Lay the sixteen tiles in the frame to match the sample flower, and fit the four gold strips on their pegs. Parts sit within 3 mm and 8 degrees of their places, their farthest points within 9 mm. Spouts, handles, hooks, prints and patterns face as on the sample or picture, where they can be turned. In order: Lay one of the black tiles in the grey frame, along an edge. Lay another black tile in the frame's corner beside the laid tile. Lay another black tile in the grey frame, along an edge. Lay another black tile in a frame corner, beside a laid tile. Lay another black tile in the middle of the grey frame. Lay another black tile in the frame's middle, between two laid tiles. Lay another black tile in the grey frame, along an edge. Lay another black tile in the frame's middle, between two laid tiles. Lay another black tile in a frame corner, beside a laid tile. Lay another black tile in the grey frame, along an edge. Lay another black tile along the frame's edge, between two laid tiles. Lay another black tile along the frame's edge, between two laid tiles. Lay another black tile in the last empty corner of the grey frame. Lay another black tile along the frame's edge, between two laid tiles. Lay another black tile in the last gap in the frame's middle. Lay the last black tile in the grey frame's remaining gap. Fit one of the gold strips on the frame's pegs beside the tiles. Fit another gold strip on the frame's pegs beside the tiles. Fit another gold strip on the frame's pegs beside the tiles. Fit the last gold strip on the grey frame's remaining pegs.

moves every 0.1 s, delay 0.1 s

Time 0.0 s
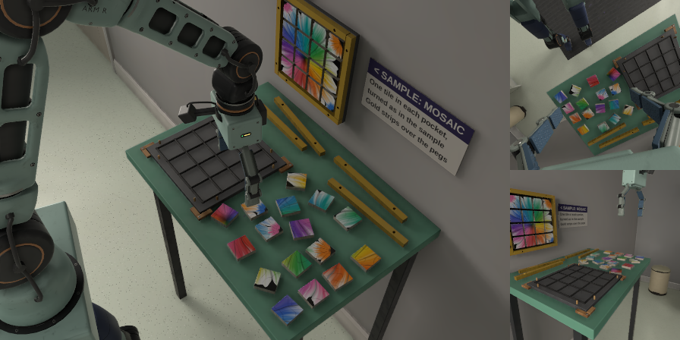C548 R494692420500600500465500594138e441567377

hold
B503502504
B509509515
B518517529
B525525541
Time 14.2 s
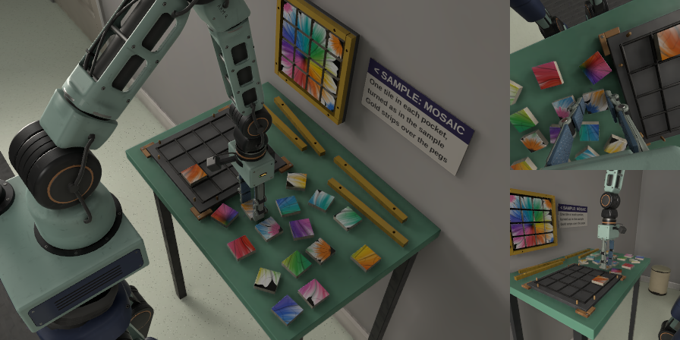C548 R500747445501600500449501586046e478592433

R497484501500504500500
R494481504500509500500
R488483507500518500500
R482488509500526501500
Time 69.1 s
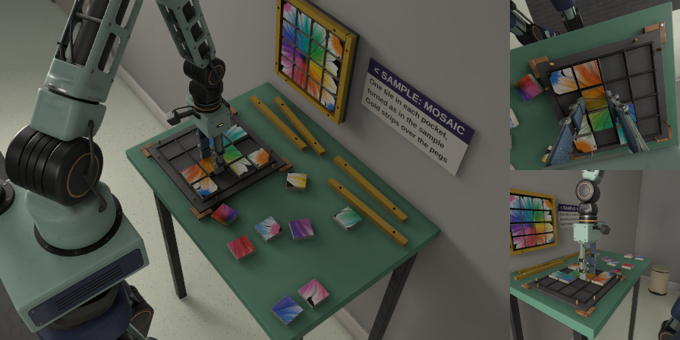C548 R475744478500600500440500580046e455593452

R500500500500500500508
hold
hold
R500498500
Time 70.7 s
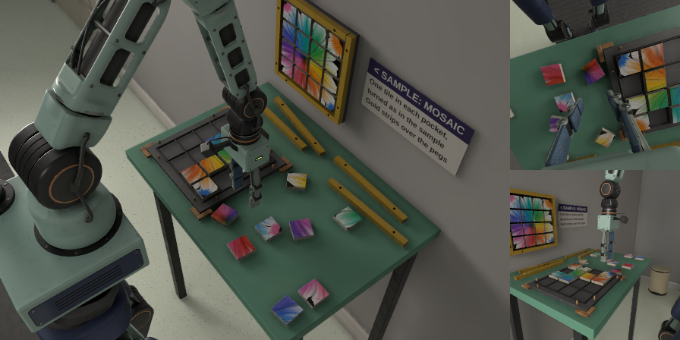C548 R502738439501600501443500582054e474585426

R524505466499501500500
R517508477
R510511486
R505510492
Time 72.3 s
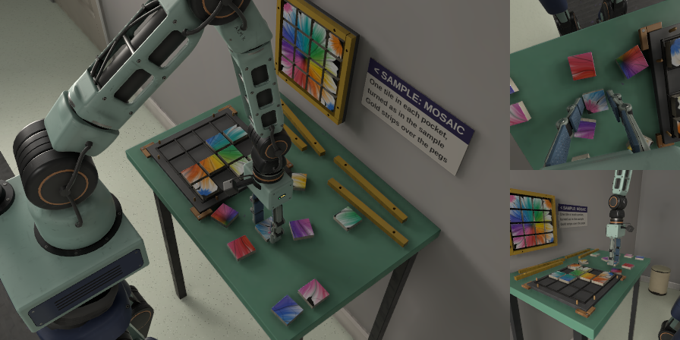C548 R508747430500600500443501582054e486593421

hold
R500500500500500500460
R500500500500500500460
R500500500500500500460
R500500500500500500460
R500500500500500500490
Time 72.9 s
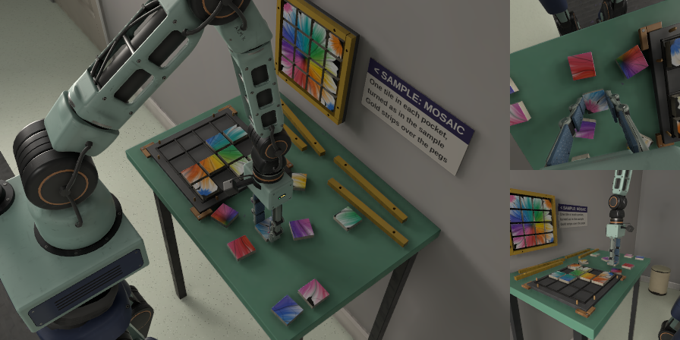C548 R508747430500600500443501582046e486593421

R500500500500500500490
R500498500500500500490
R500492500
R499486503500498500500
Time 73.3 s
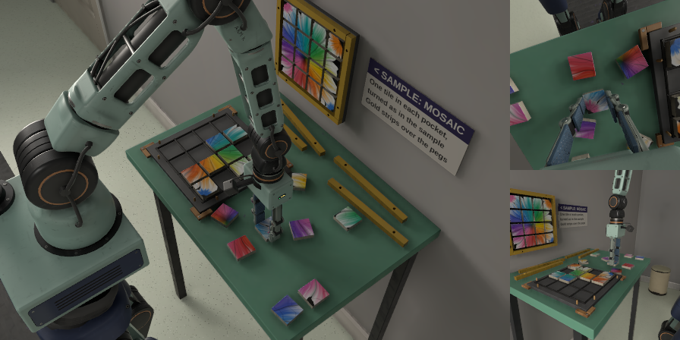C548 R508746430500600500443501582046e485592421

R497482509500495500500
R493483519500490500500
R490486531500483500500
R487490542500477500500
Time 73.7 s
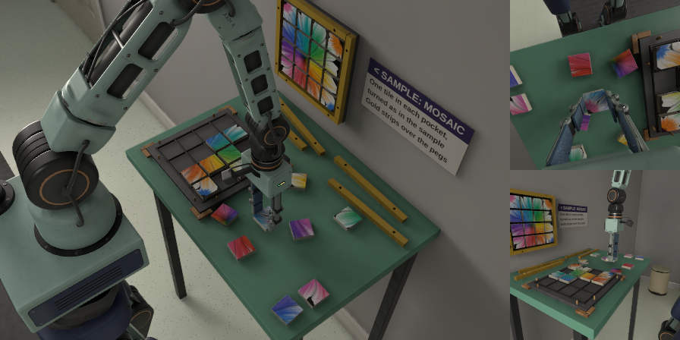C548 R506740435501600500434501575046e479587423

R484493552500472500500e482500526
R482497556500469500500
R481499558500469500500
R481500558501469500500
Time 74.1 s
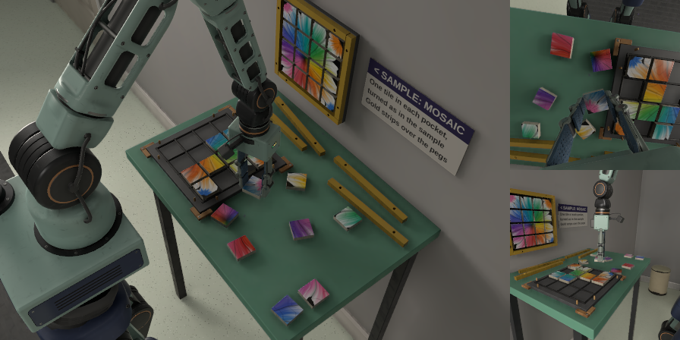C548 R499737458500600499409501540046e472588435

R481500557501469500500
R481500557501469500500
R481499558501468500500
R482500557501469500500
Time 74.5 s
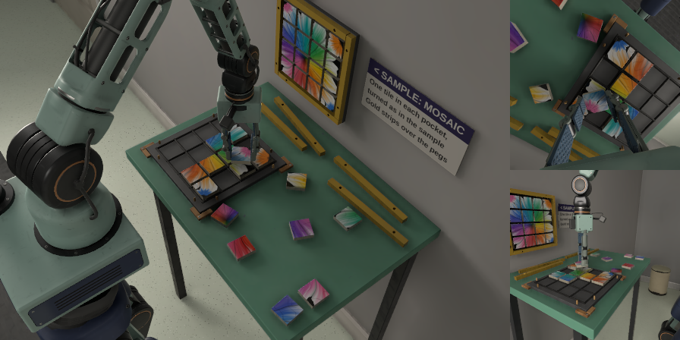C548 R492737484501600499400501494046e469593444

R482500557501469500500
R483501552501472500500
R486502542501477500500
R490504530501483500500
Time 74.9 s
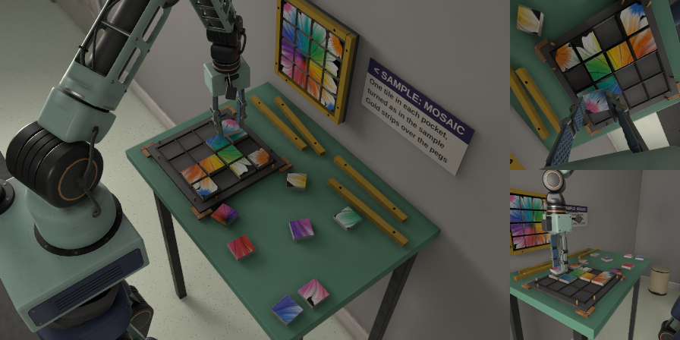C548 R483738509501600500414500448046e468602453

R495506518501490500500
R497505509501495500500
R499502503
R500501500
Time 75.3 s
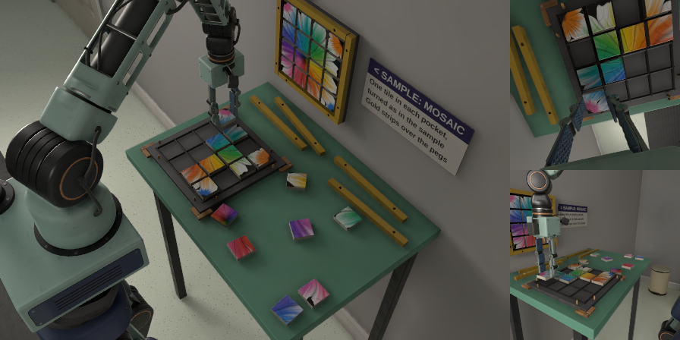C548 R482740515501600500420501440046e468606456

hold
hold
hold
R500503500
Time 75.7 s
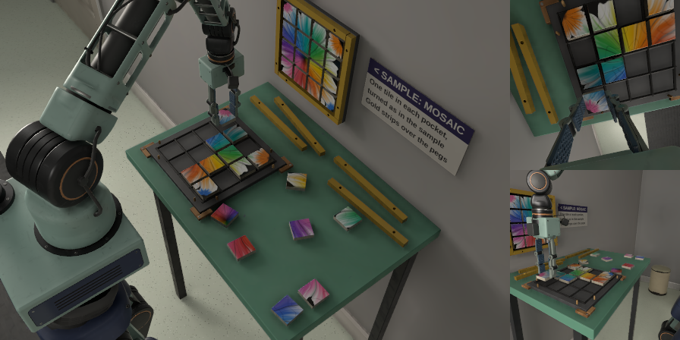C548 R482740514501600501420501440046e468606455

R500507500499501500500
R500509500
R500508500
R500505500
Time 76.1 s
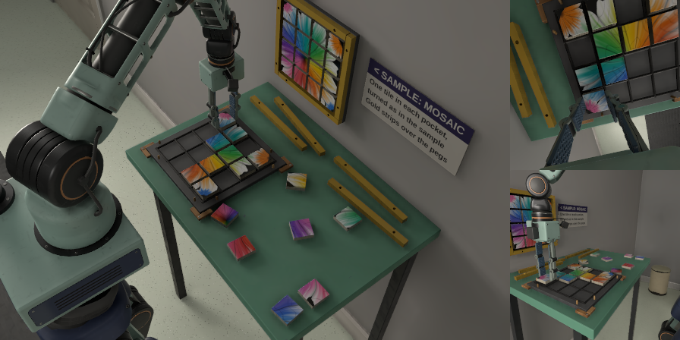C548 R482743514501600500419500441046e468608457

R500503500
R500502500
hold
hold
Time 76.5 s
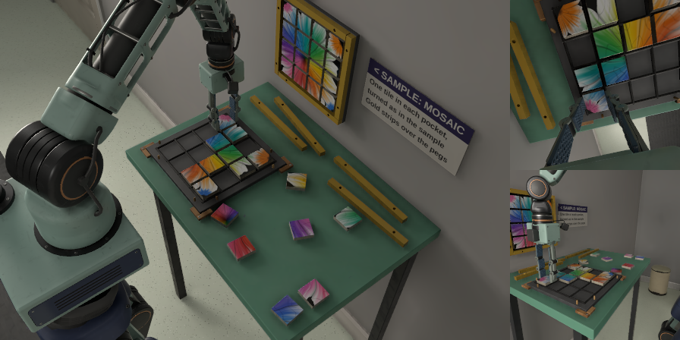C548 R482744514501600500419501441046e468609457

R500500500500500500510
R500500500500500500508
hold
hold
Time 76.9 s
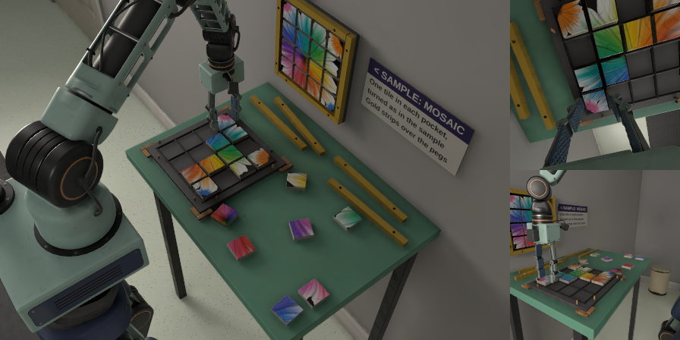C548 R482744514501600500419501441054e468609457

R500499500
R500496500
R501492499
R503489495
R506488488500502500500
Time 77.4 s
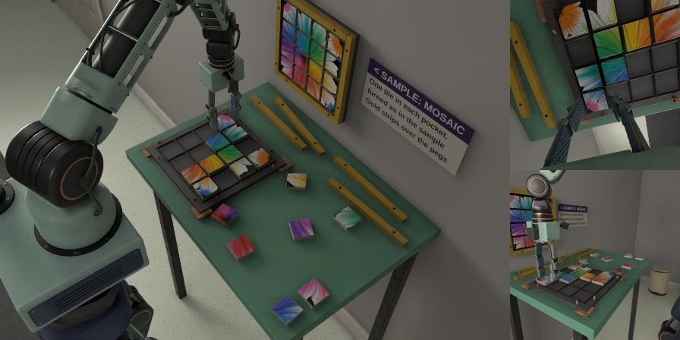C548 R482742514501600500419501441054e468607456

R512489478500504500500
R518491469500505500500
R523494460500506500500
R527497453500507500500
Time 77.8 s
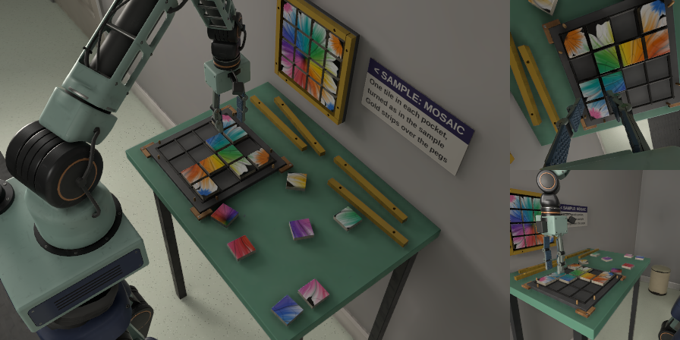C548 R488738503501600500416501446054e471599448

R528499450499507500500
R528500449499508500500
R527500451500507501500
R528500451500507500500
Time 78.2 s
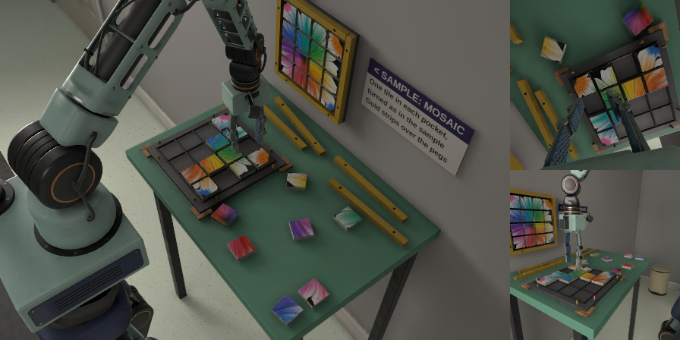C548 R500737481501600500410501456054e478594436

R528500451499508500500
R528500451499508500500
R528500451500507500500
R528500450500507500500
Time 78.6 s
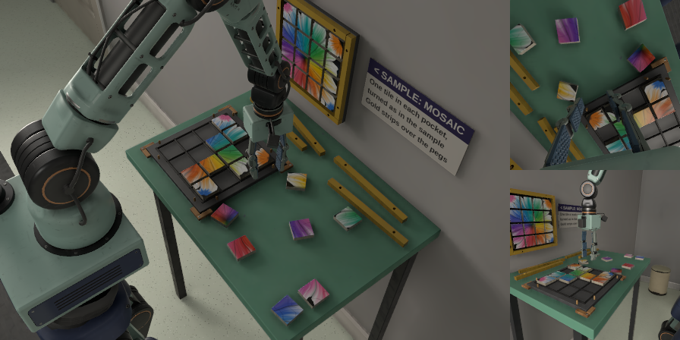C548 R512737460501600500406501466054e484592423

R528500450499508500500
R527502453499507500500
R523504460500506500500
R518506468500505500500
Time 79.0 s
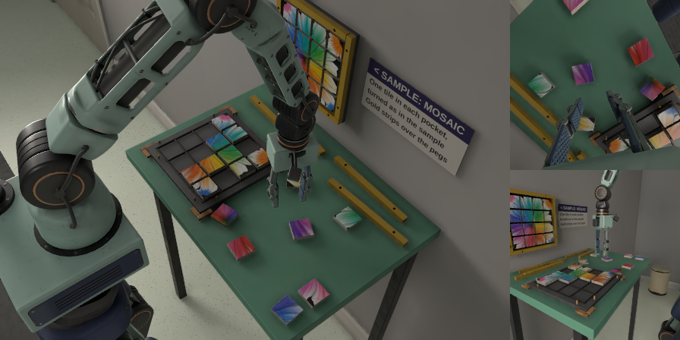C548 R524738438500600500403500476054e490592410

R512509479
R507511489499502500500
R503508496
hold
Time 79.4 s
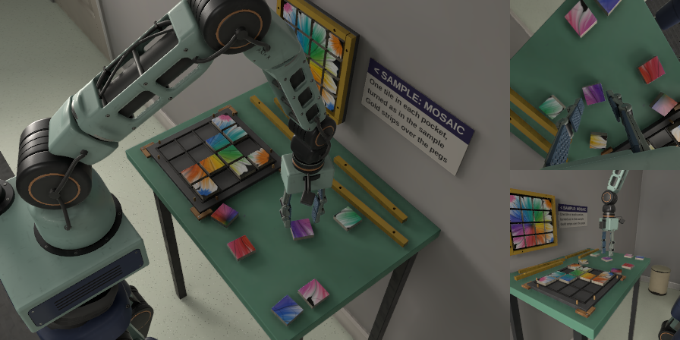C548 R528742430500600500402500481054e493595407

hold
R500500500
hold
hold
R500507500
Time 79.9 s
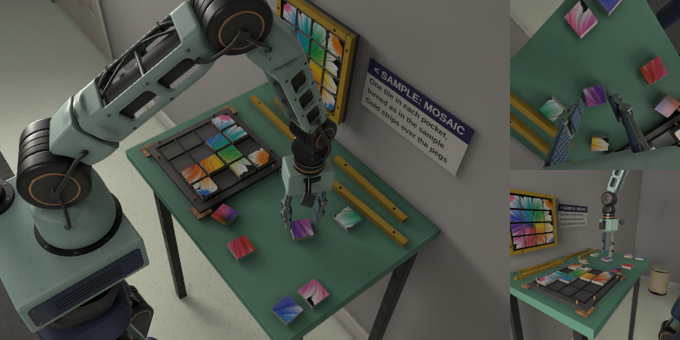C548 R528742430500600499402500481054e493595408

R500514500
R500514500
R500509500
R500504500
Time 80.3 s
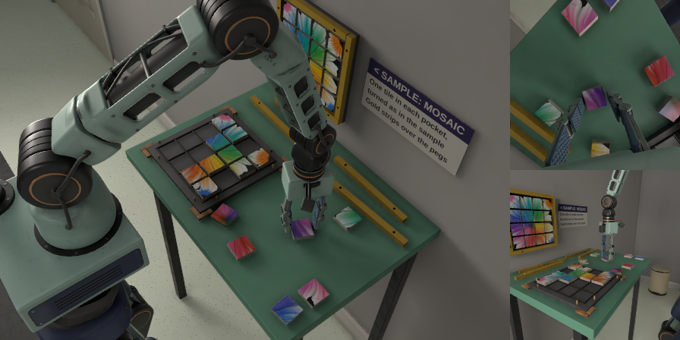C548 R528747430500600499402500481054e496599409

hold
hold
R500500500500499500460
R500500500500500500460
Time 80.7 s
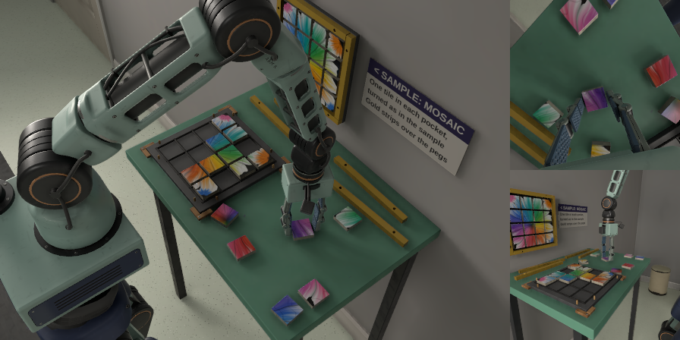C548 R528747430500600499402500480054e496599409

R500500500500500500460
R500500500500500500460
R500500500500500500490
R500500500500500500490
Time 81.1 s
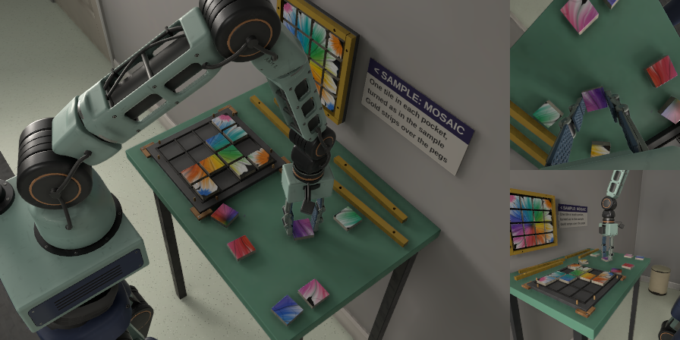C548 R528747430500600499402500481046e496599409

R500499500500500500490
R500494500
R499489501
R496484504501504500500
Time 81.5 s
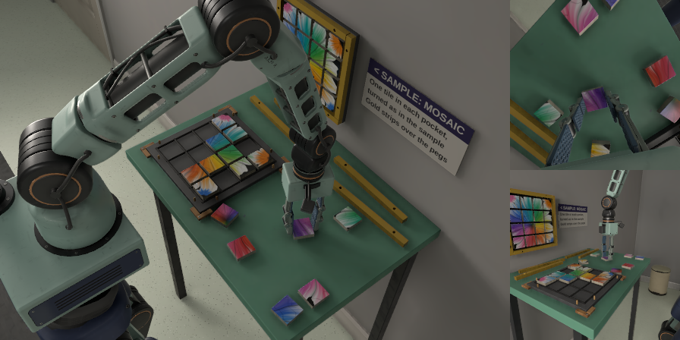C548 R528745430500600499402500481046e495597408

R491482508500510500500
R484483515500518500500
R477487523500526500500
R470492530500533500500
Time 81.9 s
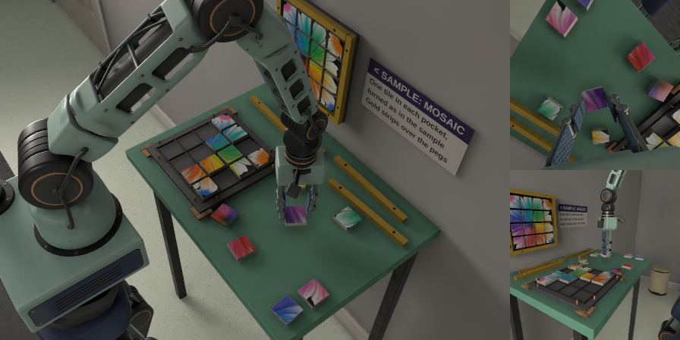C548 R522738437501600500400501507046e487591414

R465496534500538500500
R463498536500540501500
R463499536500541501500
R463500535500541501500
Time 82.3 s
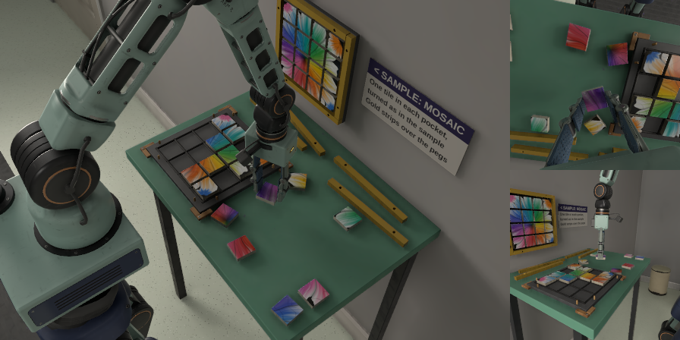C548 R504737454500600500426500567046e476588430

R464500536500541500500
R463500536500541500500
R463500536500541500500
R463500536500540500500
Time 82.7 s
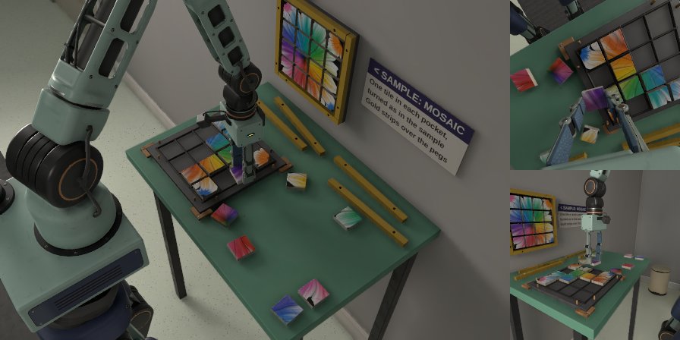C548 R488737470501600500479500598046e460588445

R463500536500541500500e455506529
R464500536500541500500e454507526
R464500536501540500500e455509521
R463500536501540500500e454511519
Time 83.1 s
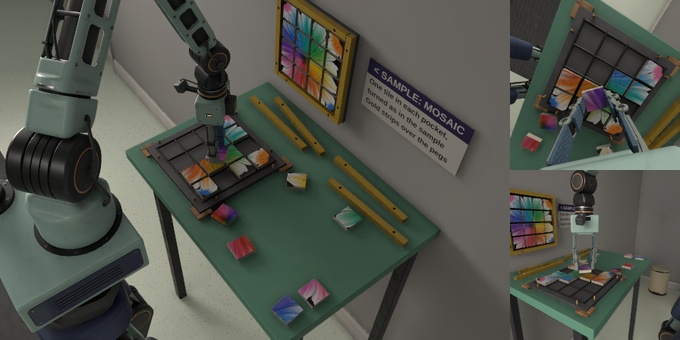C548 R475737484500600500533500595046e440591456

R464500534501539500500e456512516
R469502530500535500500e462513513
R476504524500527500500
R485505515501517500500
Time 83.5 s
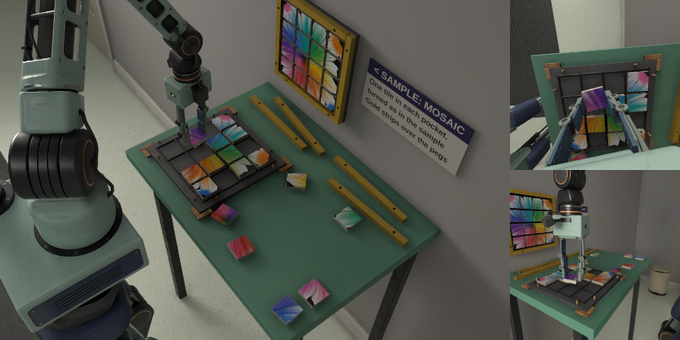C548 R460739498501600500576500564046e423597463

R492505508501510500500
R497504503
hold
R500500500500500500500
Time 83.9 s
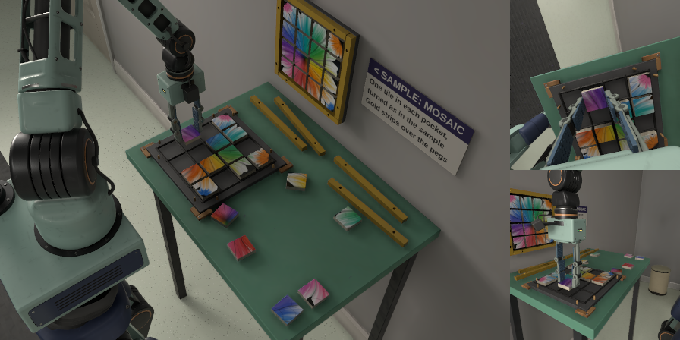C548 R459740500501600501580499560046e421599464

hold
R500500500
hold
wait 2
R500503500
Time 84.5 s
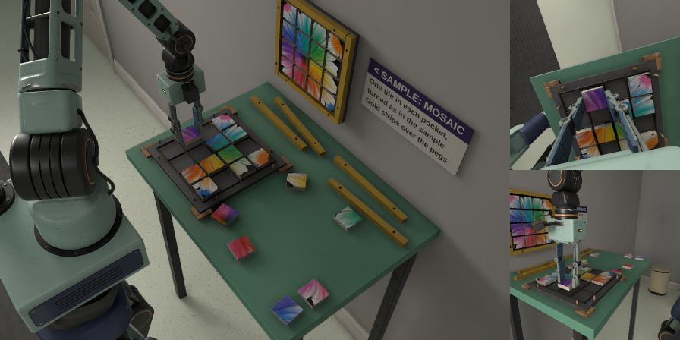C548 R459740500501600501580499560046e421599464

R500507500500500501500
R500509500
R500508500
R500505500
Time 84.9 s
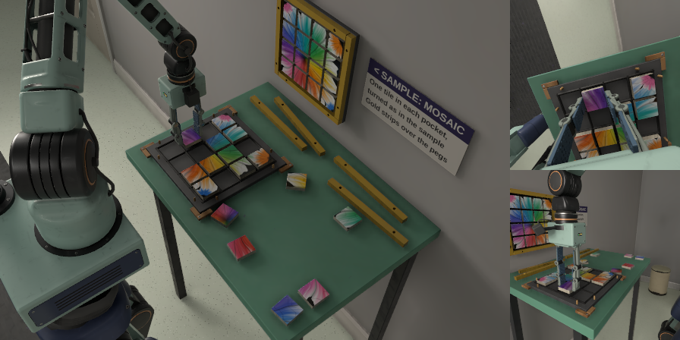C548 R459744500500600500580500560046e423601465

R499503500
hold
R500500500
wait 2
R500500500500500500510
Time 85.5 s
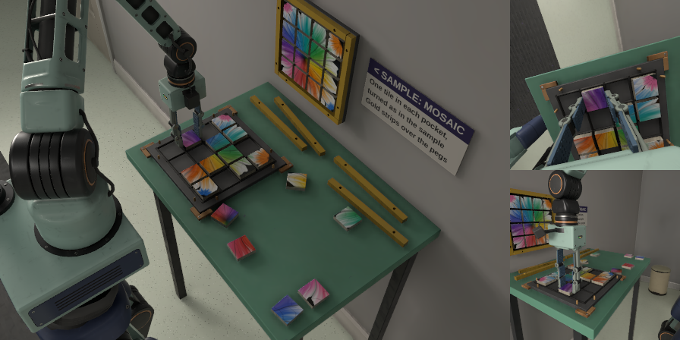C548 R459744500500600501580500560046e423602466

R500500500500500500508
hold
hold
R500498500
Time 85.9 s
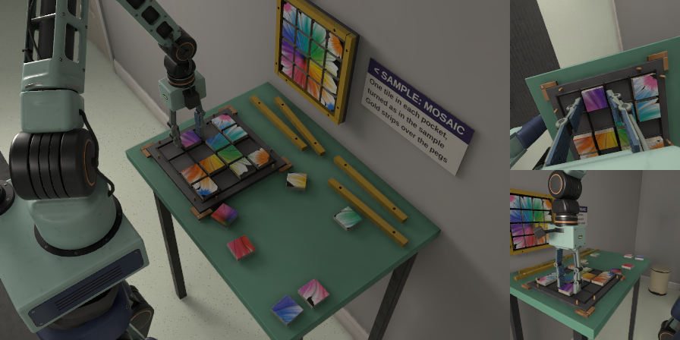C548 R459744500500600501580500560054e423602466

R500494500
R502490496
R504488491
R509488481
